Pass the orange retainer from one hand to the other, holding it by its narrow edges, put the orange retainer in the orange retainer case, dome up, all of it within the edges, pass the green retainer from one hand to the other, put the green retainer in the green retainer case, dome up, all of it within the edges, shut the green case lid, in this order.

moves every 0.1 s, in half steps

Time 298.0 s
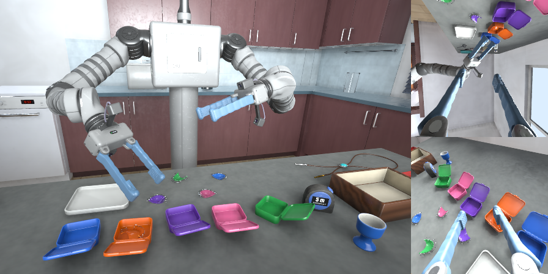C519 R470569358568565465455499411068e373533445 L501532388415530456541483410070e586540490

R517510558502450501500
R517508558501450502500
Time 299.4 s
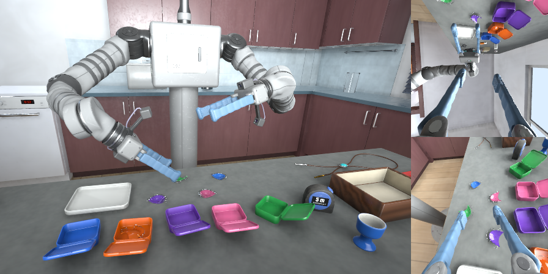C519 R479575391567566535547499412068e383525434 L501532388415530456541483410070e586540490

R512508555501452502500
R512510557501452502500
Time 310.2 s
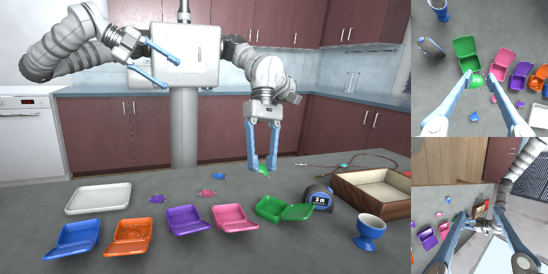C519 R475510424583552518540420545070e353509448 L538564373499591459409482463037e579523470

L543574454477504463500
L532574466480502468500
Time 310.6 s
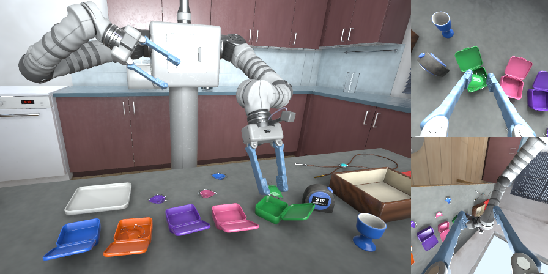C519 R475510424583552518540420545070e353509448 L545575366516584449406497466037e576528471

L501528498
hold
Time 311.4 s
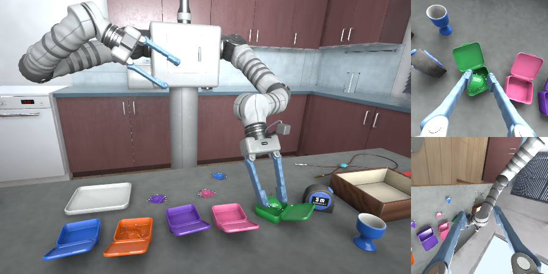C519 R475510424583552518540420545070e353509448 L546584365519582446406500467037e575530473

L500524500
hold
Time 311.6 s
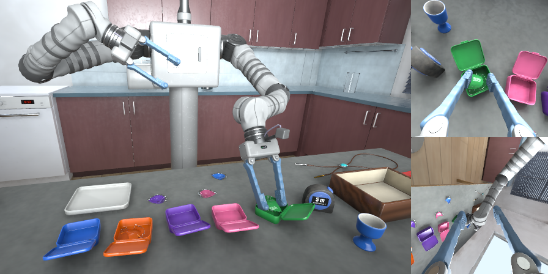C519 R475510424583552518540420545070e353509448 L546586365519582446406500467037e575531473

L500504500
hold
hold
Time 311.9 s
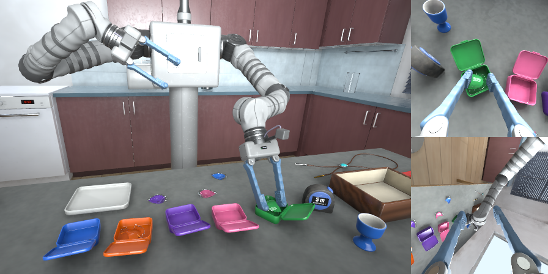C519 R475510424583552518540420545070e353509448 L546586365519582446406500467037e575531473

hold
L500500500500500500510
L500500500500500500503
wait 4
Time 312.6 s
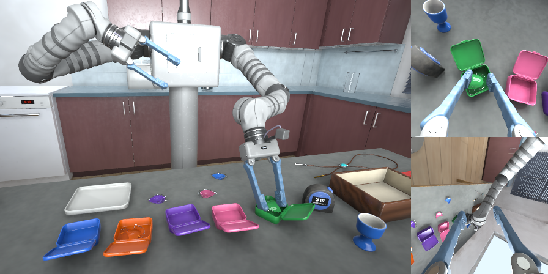C519 R475510424583552518540420545070e353509448 L546586365519582446406500467037e575531473

hold
hold
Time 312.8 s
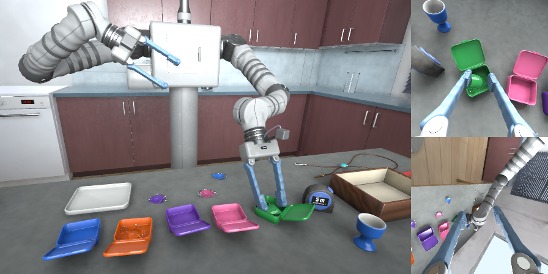C519 R475510424583552518540420545070e353509448 L546586365519582446406500467040e575531473

hold
hold
L500484500
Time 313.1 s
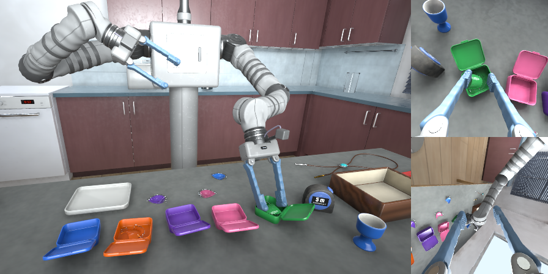C519 R475510424583552518540420545070e353509448 L546586365519582446406500467040e575531473

L501464498
L507442488501504504500
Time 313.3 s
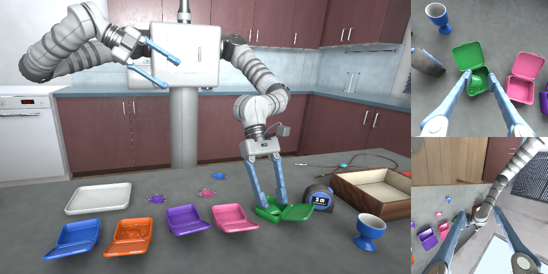C519 R475510424583552518540420545070e353509448 L546583365519582446406500467040e575531473

L515432473501508512500
L531438447504518520500
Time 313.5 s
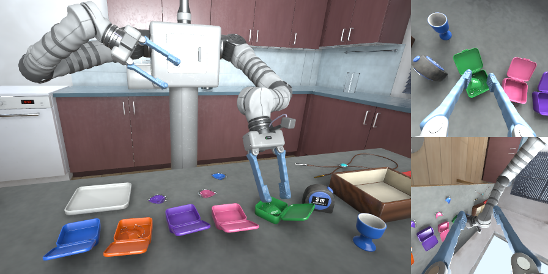C519 R475510424583552518540420545070e353509448 L547577363515583446405497469040e576528472

L544452427504524528500
L552462412504530534500
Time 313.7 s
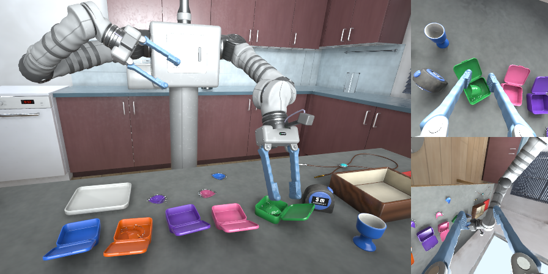C519 R475510424583552518540420545070e353509448 L551574356505585447403490476040e577524470

L553470410504530536500
L545492425501526531500
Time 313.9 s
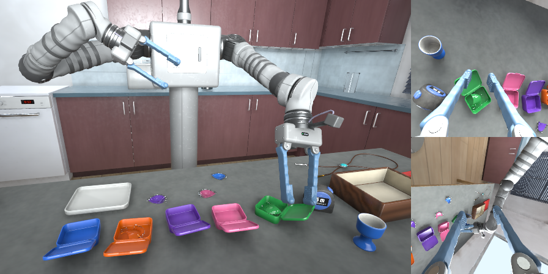C519 R475510424583552518540420545070e353509448 L555571349491585448403480484040e576519466

L530522446500520523500
L517552472
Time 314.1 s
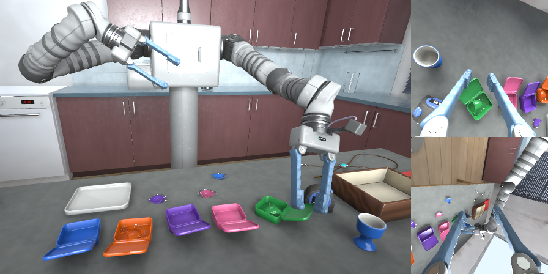C519 R475510424583552518540420545070e353509448 L558573345483585449404474489040e571515462

L507568488
L501566498
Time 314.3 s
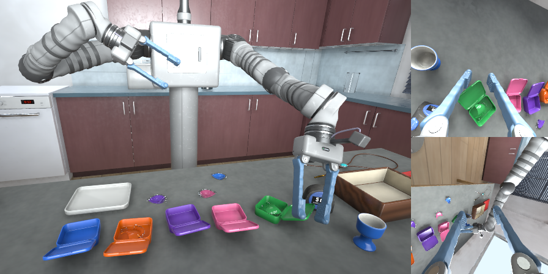C519 R475510424583552518540420545070e353509448 L558579344481584450404473491040e567515460

L500558500
L500536500
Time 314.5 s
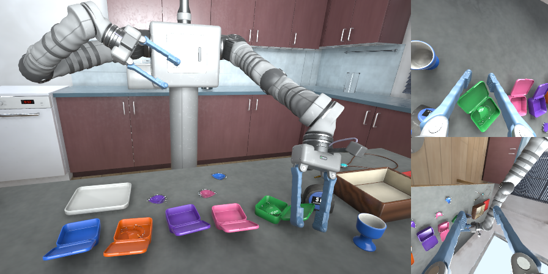C519 R475510424583552518540420545070e353509448 L558583344481584449404473490040e565516459

L500520500
hold
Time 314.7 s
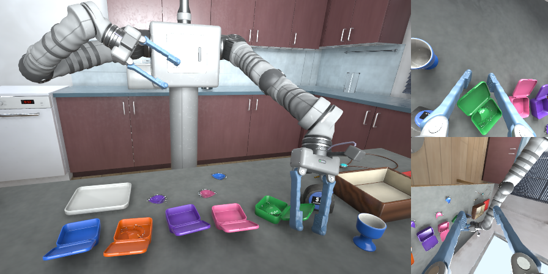C519 R475510424583552518540420545070e353509448 L558585344481584449404473491040e564516459

hold
hold
hold
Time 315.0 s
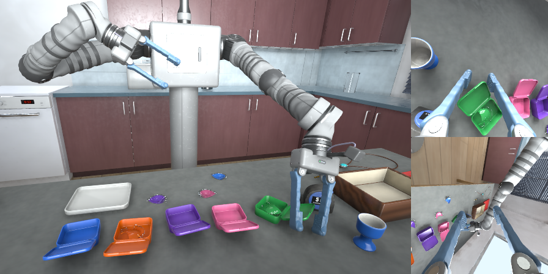C519 R475510424583552518540420545070e353509448 L558585344482584449404473490040e564516459

L497500503
L493498504
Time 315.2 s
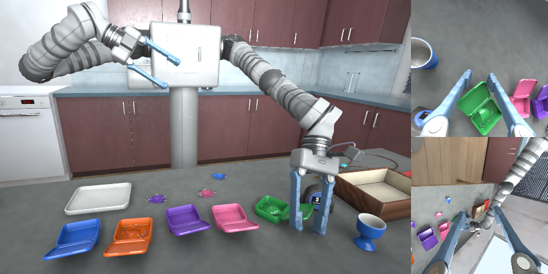C519 R475510424583552518540420545070e353509448 L558585344482584449404473490040e564516459

L490490507
L488480510
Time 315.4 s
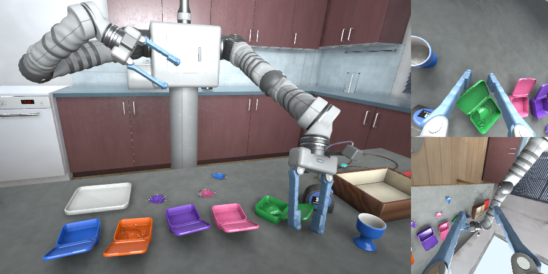C519 R475510424583552518540420545070e353509448 L557584345482584449404473490040e565517460

L485468513
L484460517
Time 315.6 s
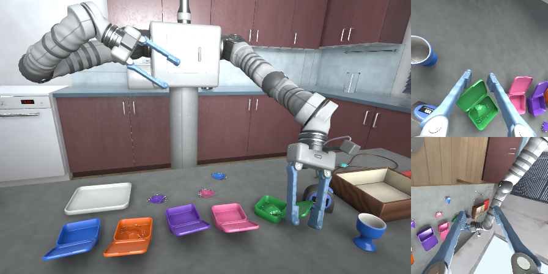C519 R475510424583552518540420545070e353509448 L556581346482584449404473490040e567518462

L476456519
L473456522
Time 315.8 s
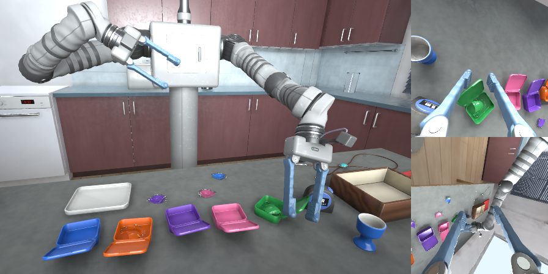C519 R475510424583552518540420545070e353509448 L554578347482584449404473490040e571519464

L473462522
L477468521
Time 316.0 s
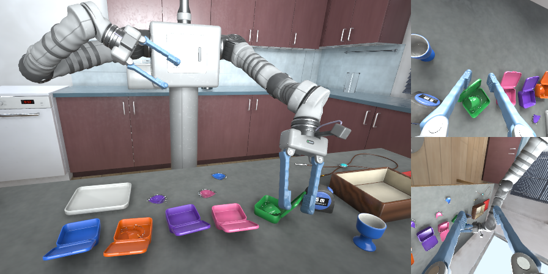C519 R475510424583552518540420545070e353509448 L552574349482584449404473490040e573520465

L485480515
hold
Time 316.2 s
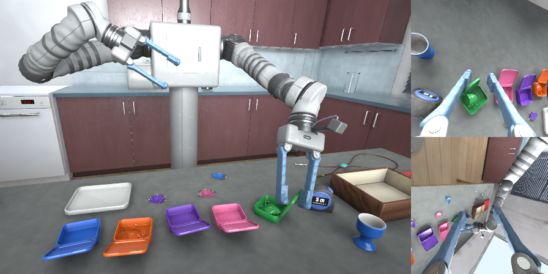C519 R475510424583552518540420545070e353509448 L550573350482584449404473490040e575520466

hold
L498500501
hold
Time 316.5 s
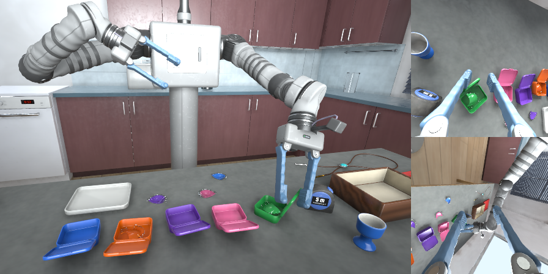C519 R475510424583552518540420545070e353509448 L550573351482584449404473490040e575520466

hold
L491492507
L482486516
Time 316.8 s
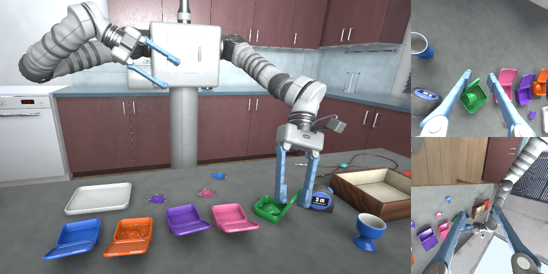C519 R475510424583552518540420545070e353509448 L550572351482584449404473490040e575520466

L468482526498498501500
L460482534
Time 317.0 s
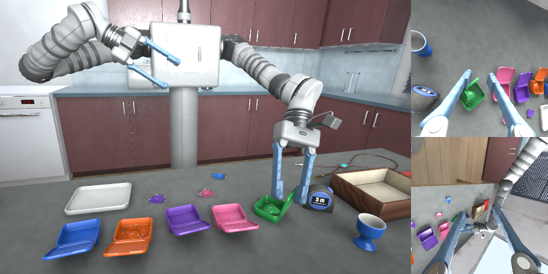C519 R475510424583552518540420545070e353509448 L548571352482584449404473490040e577521468

L454494542
L451506547
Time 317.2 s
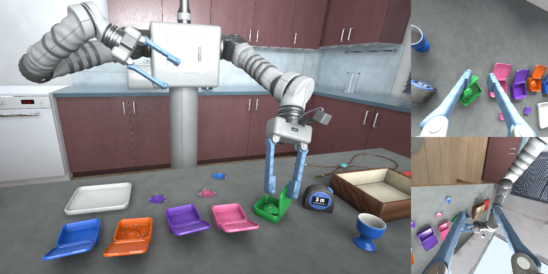C519 R475510424583552518540420545070e353509448 L545570355482584448404473490040e578522470

L456526550
L459540547
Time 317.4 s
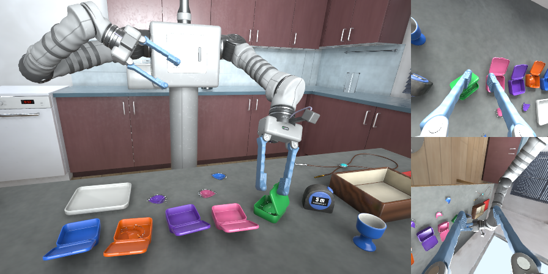C519 R475510424583552518540420545070e353509448 L540571360482584448404473490040e580525472

L470548540
L475550530
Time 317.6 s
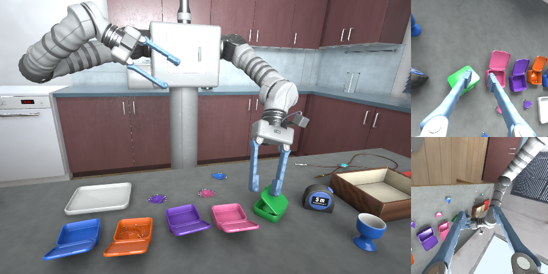C519 R475510424583552518540420545070e353509448 L537575363482584448404473490040e581528474

L485540519
L490526509
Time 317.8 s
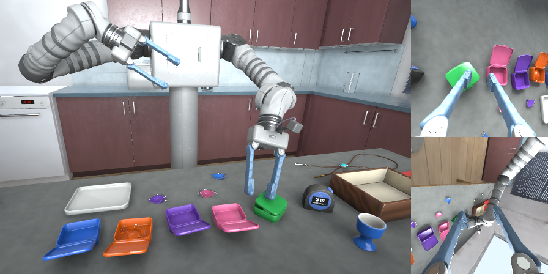C519 R475510424583552518540420545070e353509448 L536578365482584448404473490040e580530476

hold
L499506502
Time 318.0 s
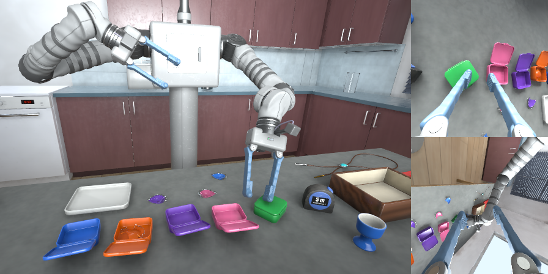C519 R475510424583552518540420545070e353509448 L535580366482584448404473490040e580530476

hold
hold
hold
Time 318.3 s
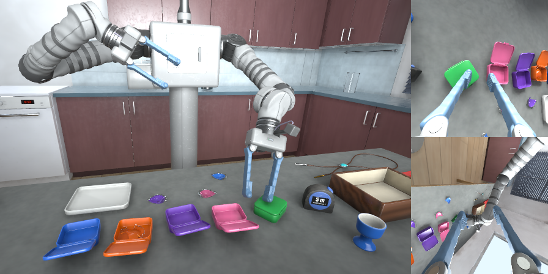C519 R475510424583552518540420545070e353509448 L535580366482584448404473490040e580531476

L501476502500500500540
L500448506498498499540
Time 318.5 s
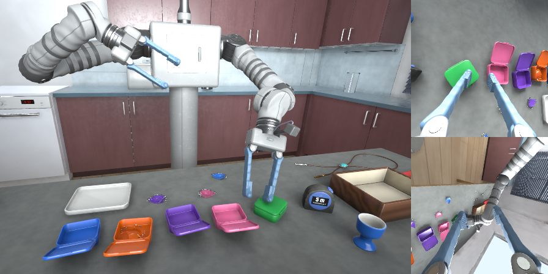C519 R475510424583552518540420545070e353509448 L535580366482584448404473490040e580530476

L501420525486494496540
L501410548476488490540
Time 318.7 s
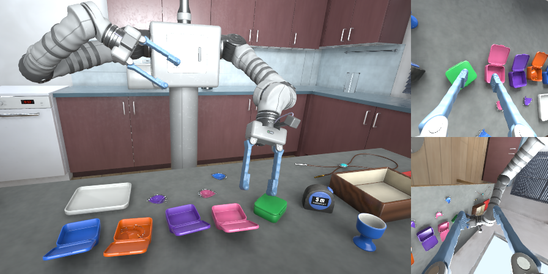C519 R475510424583552518540420545070e353509448 L535575366482583447404473490058e583529477

L502410566467484487518
L502414572463484486500
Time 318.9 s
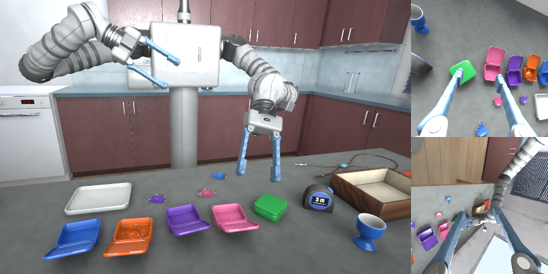C519 R475510424583552518540420545070e353509448 L536566372489578439404476487088e587529481

L500424566465486487500
L501438556472488489500
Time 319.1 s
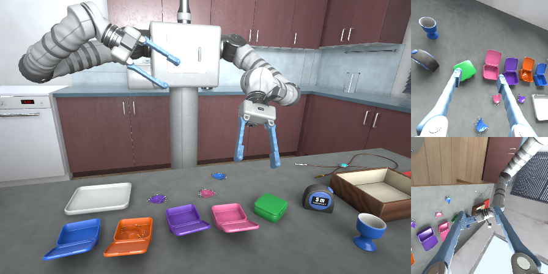C519 R475510424584552518540420545070e353509448 L536559378494572430403478486090e591531487

L499460534481492493500
L501480516491494496500
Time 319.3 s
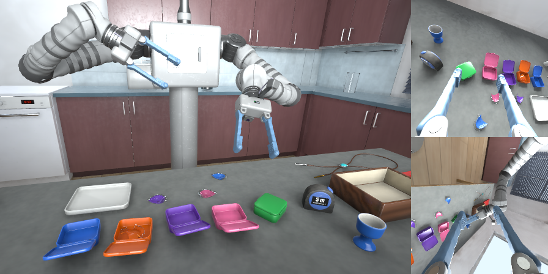C519 R475510424584552518540420545070e353509448 L536555382498567426403480484090e593532489

hold
hold
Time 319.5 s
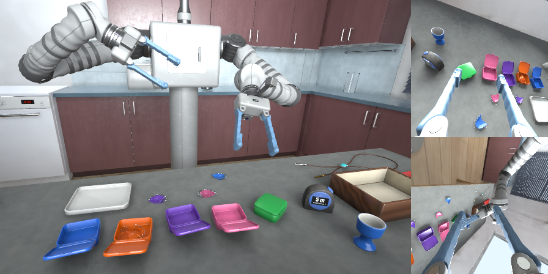C519 R475510424583552518540420545070e353509448 L536554382499566425403480484090e593532490

hold
hold
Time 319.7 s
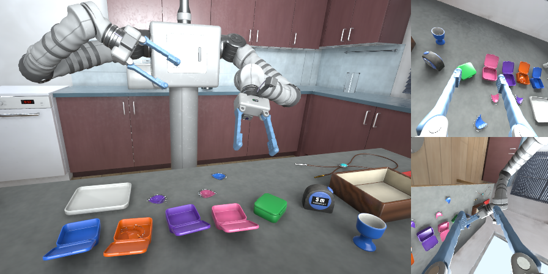C519 R475510424583552518540420545070e353509448 L536554383499566425403480483090e593532490

hold
hold
